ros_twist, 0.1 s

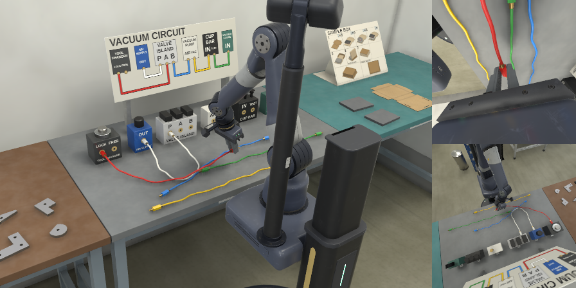R 367 -10 950, 5 -34 -94, 99 13 0, 15. Base. Camera -819 902 1867, 70 -49 -52, -56 -83 4

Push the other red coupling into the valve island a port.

twist: {linear: {x: 0.148, y: 0.057, z: 0.002}, angular: {x: -0.01, y: 0.01, z: 1.09}}
gripper: {position: 0.000}
cmd_vel: {linear: {x: 0.000, y: 0.000}, angular: {z: 0.00}}
